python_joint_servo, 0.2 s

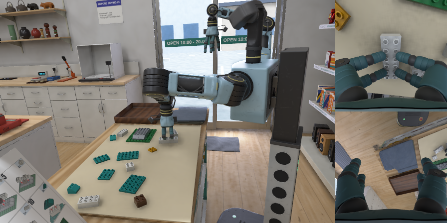R joints 2 140 27 92 -36 107 113, 359 -310 426, 0 0 -100, 0 100 0, 112, tips 19 -66 131, 19 66 131, -19 66 131, -19 -66 131. L joints 108 44 -124 117 -87 66 10, 406 163 25, 0 0 -100, 53 -85 0, 14, tips 19 15 109, 19 -16 109, -19 -16 109, -19 15 109. Torso joints 650. Base. Camera -171 1039 518, 52 -80 -31, -85 -53 -6
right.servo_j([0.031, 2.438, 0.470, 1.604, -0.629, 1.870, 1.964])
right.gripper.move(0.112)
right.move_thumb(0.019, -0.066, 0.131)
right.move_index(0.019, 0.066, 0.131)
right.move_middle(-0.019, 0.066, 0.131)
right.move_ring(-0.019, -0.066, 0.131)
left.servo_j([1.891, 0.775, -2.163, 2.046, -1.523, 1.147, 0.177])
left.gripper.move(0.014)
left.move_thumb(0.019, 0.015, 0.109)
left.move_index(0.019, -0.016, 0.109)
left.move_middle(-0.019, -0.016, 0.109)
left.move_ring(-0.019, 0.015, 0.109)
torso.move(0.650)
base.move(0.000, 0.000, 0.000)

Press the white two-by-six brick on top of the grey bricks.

left.servo_j([1.891, 0.776, -2.163, 2.046, -1.522, 1.147, 0.176])
left.gripper.move(0.000)
left.move_thumb(0.019, 0.011, 0.106)
left.move_index(0.019, -0.008, 0.105)
left.move_middle(-0.019, -0.008, 0.105)
left.move_ring(-0.019, 0.008, 0.105)
